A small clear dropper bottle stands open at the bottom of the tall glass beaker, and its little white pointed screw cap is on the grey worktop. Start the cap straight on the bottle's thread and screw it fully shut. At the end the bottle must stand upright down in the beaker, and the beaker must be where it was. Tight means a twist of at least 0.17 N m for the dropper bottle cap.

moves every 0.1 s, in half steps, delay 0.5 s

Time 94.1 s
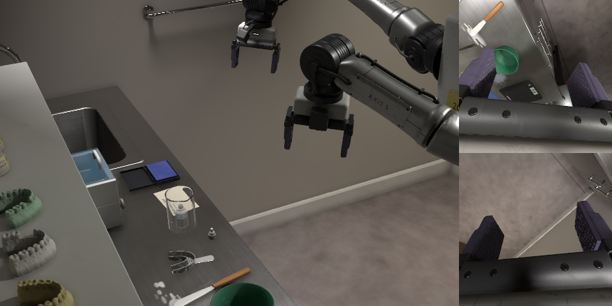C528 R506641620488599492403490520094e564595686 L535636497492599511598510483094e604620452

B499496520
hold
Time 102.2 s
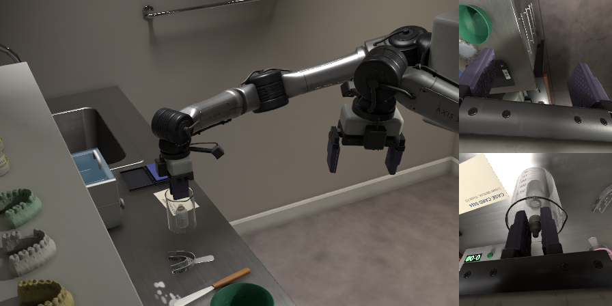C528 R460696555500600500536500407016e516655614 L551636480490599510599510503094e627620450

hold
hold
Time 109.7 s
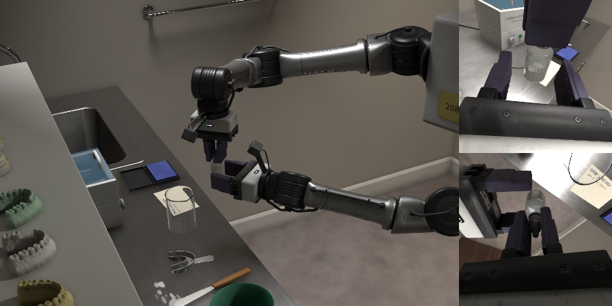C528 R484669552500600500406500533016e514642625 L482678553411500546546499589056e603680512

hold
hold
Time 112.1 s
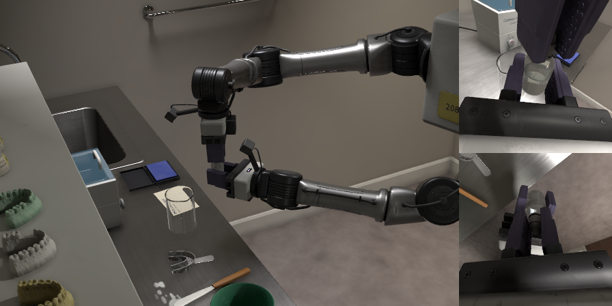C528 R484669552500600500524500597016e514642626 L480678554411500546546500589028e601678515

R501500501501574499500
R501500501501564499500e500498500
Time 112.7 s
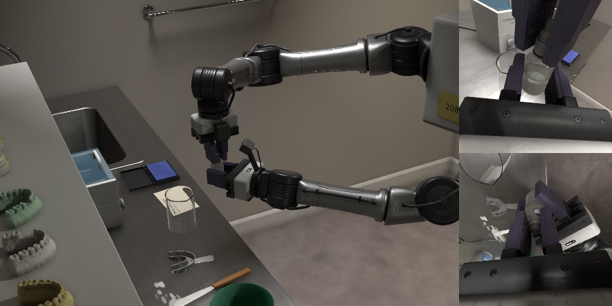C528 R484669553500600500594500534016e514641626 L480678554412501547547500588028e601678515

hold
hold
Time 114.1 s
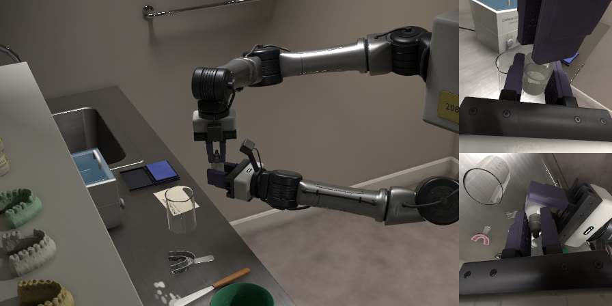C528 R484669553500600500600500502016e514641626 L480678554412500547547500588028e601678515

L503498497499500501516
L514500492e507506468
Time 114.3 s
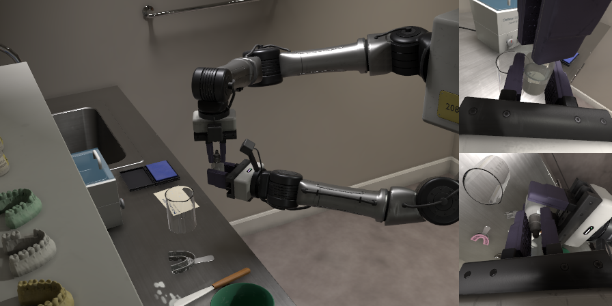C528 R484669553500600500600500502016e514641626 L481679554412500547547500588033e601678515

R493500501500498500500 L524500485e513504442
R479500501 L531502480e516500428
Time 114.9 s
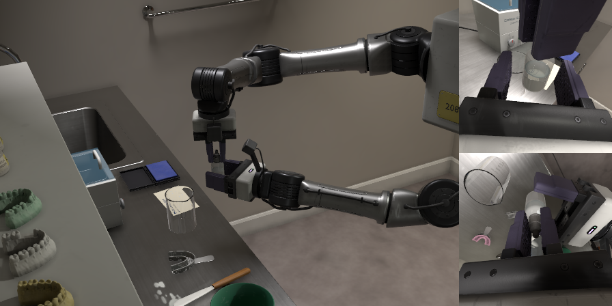C528 R483669553500600500600500501016e514641626 L483679553411500546546500589056e603679509

R424516508 L557494472e555564499
R429540508 L557492466e557562509
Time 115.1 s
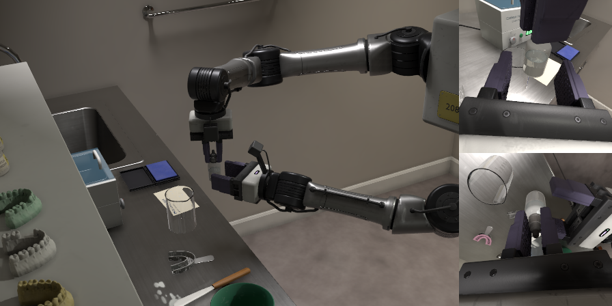C528 R479669553501600500600499501016e514641625 L488679550411500546546501589056e605679502

R453572507500500503500 L558490468e554554509
R479592504 L560488472e549548510
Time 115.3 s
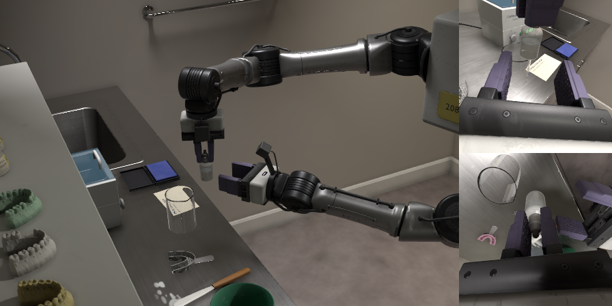C528 R474669554501600500600499501016e514640623 L492679548411500546546500589056e610686500

R493594501 L557488472e545540503
R499582499 L548488475e540530500
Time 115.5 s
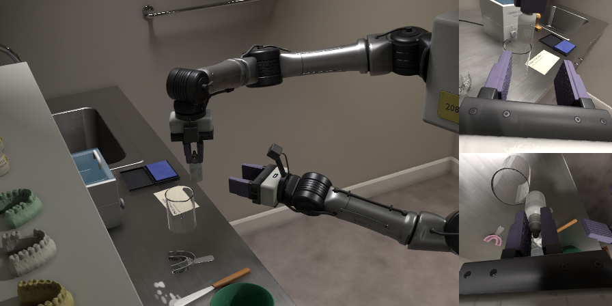C528 R466671555501600500600499502016e514640620 L498678545411500546546500589056e615693500

R500570500 L541488479e532524510
R500556500 L531492483e525520511
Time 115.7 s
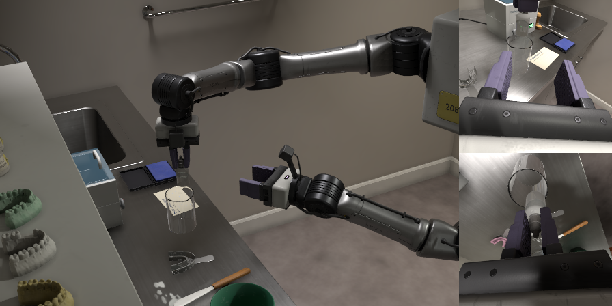C528 R461678556501600500600499502016e514642617 L504677542411500546546500589056e621699501

R501546501 L521494490e517512503
R500530500 L511496494
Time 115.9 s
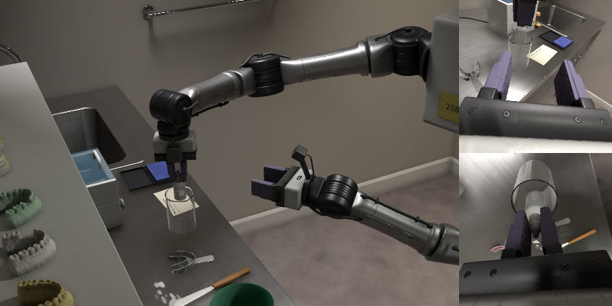C528 R460688556500600500600500501016e514646617 L510676539411500546546500589056e626703502

R499518499
hold
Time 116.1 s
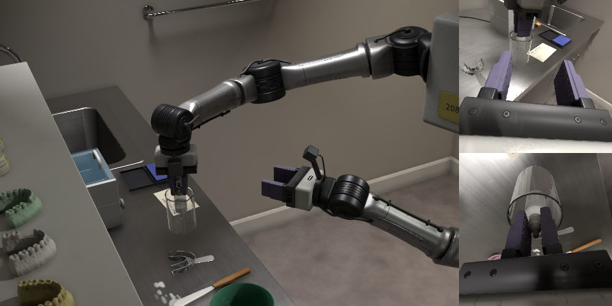C528 R460695556500600500600500502016e515649616 L515674536411500546546501589056e630706503

R500502500
hold
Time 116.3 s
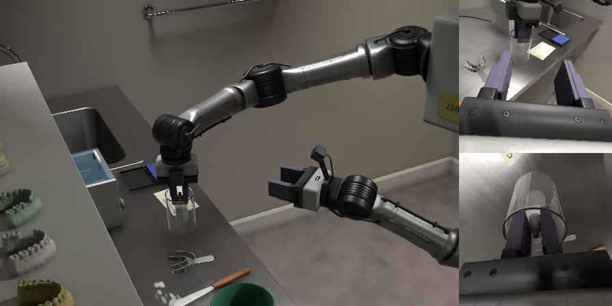C528 R460700556500600500600500502016e515651616 L517674535411500546546500589056e632707503

hold
hold
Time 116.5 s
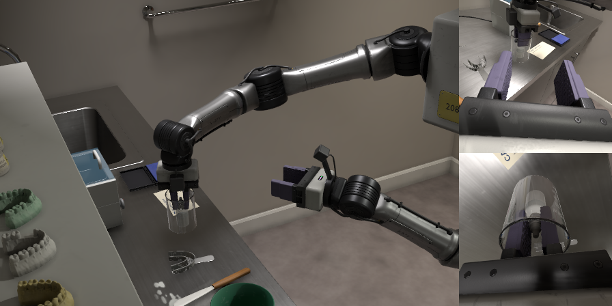C528 R460703556500600500600500502016e516652616 L518674535411500546546501589056e633708503

hold
L503498500
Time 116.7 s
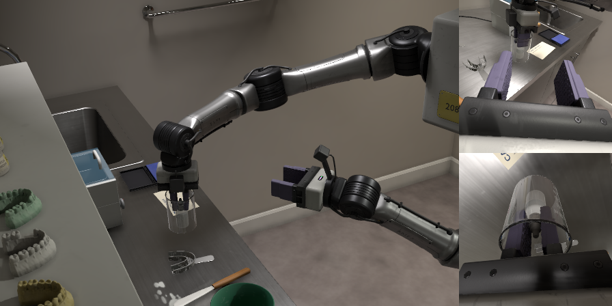C528 R460703556500600500600500502016e516652615 L518674535411500546546500589056e632708503

hold
hold
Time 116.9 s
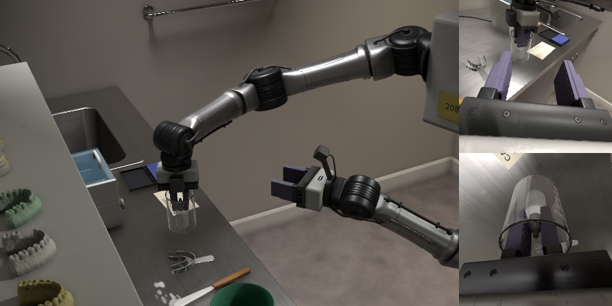C528 R460703556500600500600500502016e516652615 L518674535411500546546500589056e632708503

R500502500500500500510
R500502500500500500504
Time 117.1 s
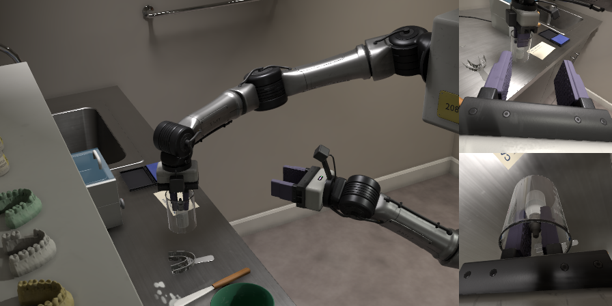C528 R460703556500600500600500502016e516652615 L518674535411500546546500589056e632708503

hold
hold
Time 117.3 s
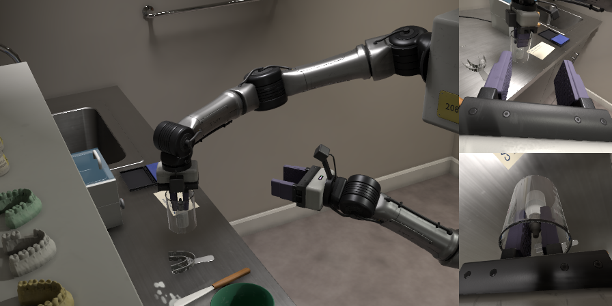C528 R460703556500600500600500502016e516652615 L518673535411500546546501589056e633708503

hold
hold
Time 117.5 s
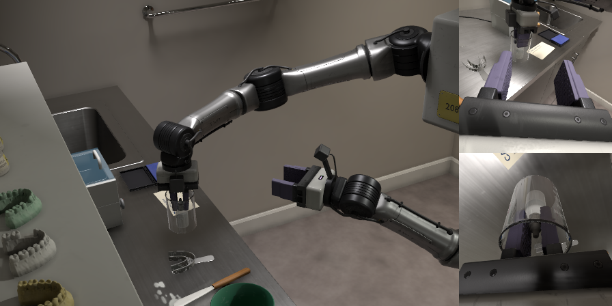C528 R460703556500600500600500502016e516652615 L518673535411500546546501589056e633708503

hold
R501494501
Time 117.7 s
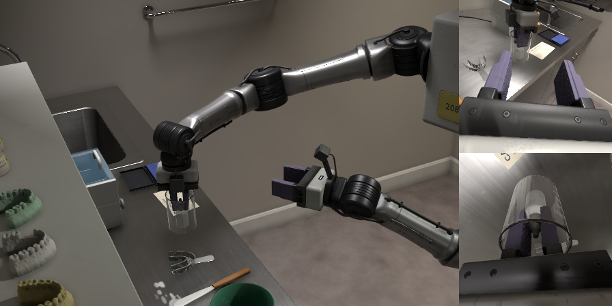C528 R460703556500600500600500502016e516652615 L518673535411500546546500589056e633708503

R501486501
R500468500
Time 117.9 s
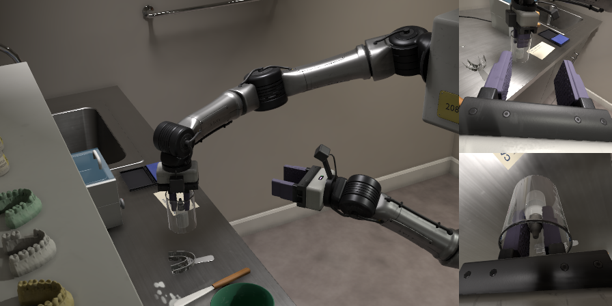C528 R460703556500600500600500502020e516652615 L518674535411500546546500589056e633708503

R499450499
R500430500
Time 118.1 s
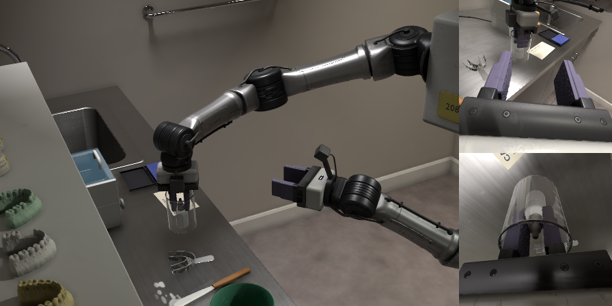C528 R460703556500600500600500502020e516652615 L518673535411500546546500589056e633708503

R501412501500500500504
R516402507497496506500
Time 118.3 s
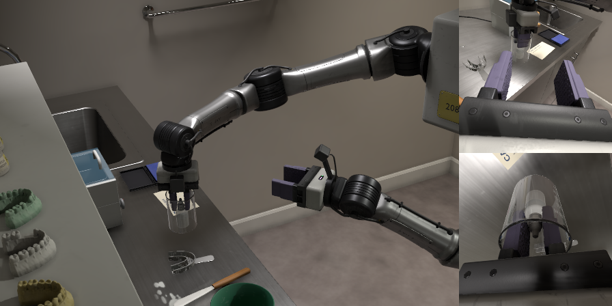C528 R460702556500600500600500502020e515652616 L518673535411500546546500589056e633708503

R538402516494490517515
R555416524491484525500
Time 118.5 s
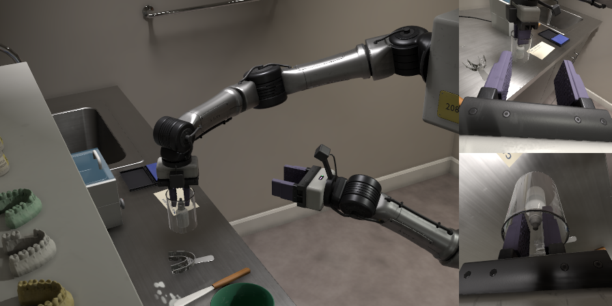C528 R460697556500600500600500502020e515650616 L518673535411500546546500589056e633708503

R564436527490480532520
R556456523490480532500
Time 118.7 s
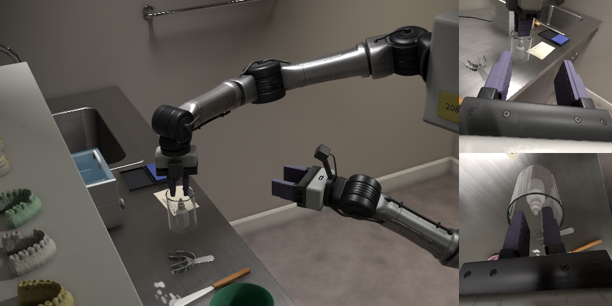C528 R460688556500600500600500502020e514646617 L518673535411500546546500589056e633708503

R545468517493482530500
R527480510494488520500
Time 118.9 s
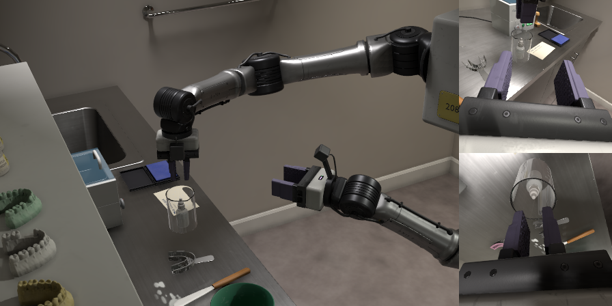C528 R464677557494600498600506505025e514642624 L518673534411500546546501589056e633708503

R510492504497494508500
hold
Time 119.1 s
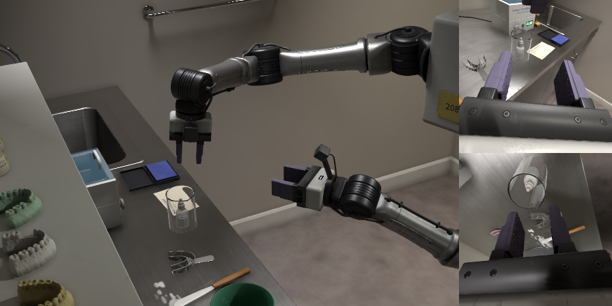C528 R472668561479597492597522513045e515641634 L518673535411500546546500589056e633708503

R500500500
hold
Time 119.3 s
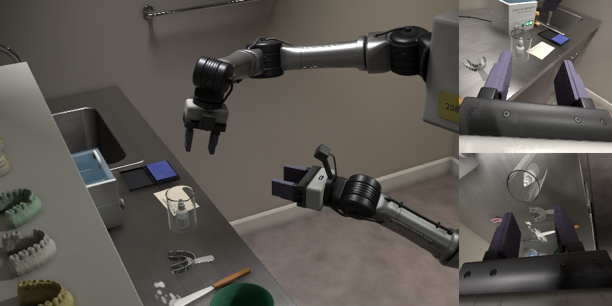C528 R475666562472595489594530517045e517640641 L518674535411500546546500589056e633708503

hold
hold
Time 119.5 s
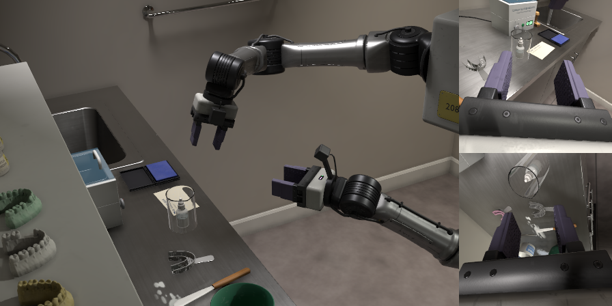C528 R477665563468594487592534519045e518640644 L518674535411500546546500589056e633708503

hold
hold
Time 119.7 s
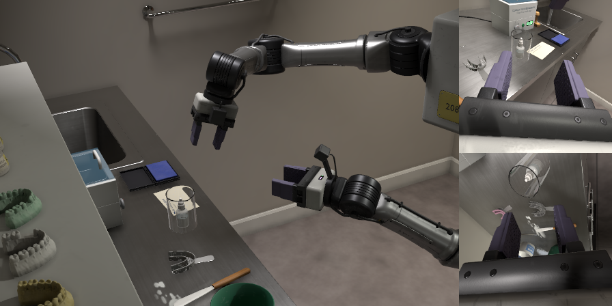C528 R477665563468594487592534519045e518640644 L518673535411500546546501589056e633708503

hold
hold
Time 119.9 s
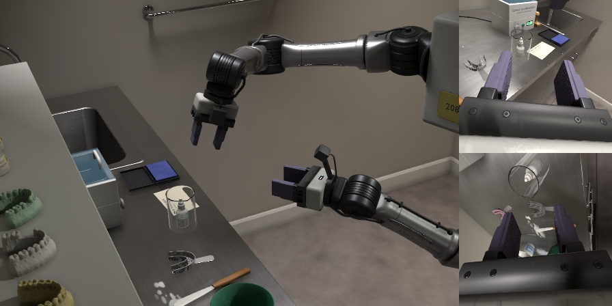C528 R477665563468594487592534519045e518640644 L518674535411500546546500589056e633708503

hold
hold
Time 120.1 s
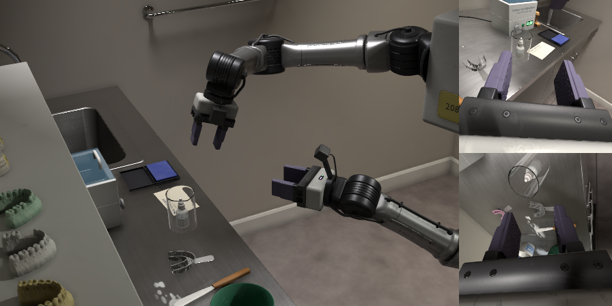C528 R477665563469594487592533519045e518640644 L518673535411500546546500589056e633708503

hold
hold
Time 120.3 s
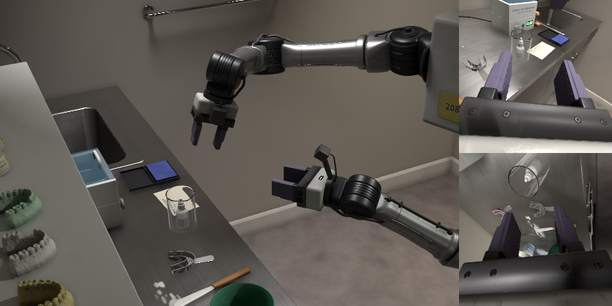C528 R477665563469594487592533519045e518640644 L518674535411500546546500589056e633708503

done
